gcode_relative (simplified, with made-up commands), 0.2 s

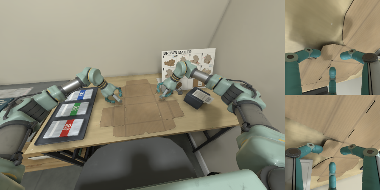R 570 -210 31, 0 44 -90, -1 90 44, 48, tips 0 -36 135, 26 15 133, -26 15 132. L 565 92 31, 1 -44 -90, 88 -43 22, 51, tips 0 30 133, 35 -21 136, -26 -15 132. Base. Camera 107 -11 532, 69 -9 -72, -13 -99 0

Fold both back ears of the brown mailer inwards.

T1 G91 G1 X-0.1 Y6.5 Z8.7 A0.0 B0.0 C0.0 S31.2
T1 M100 (thumb) 0.0 2.2 -0.9
T2 G91 G1 X-0.9 Y-5.3 Z9.6 A0.0 B0.0 C0.0 S35.9
T2 M100 (index) -2.9 1.4 -2.1
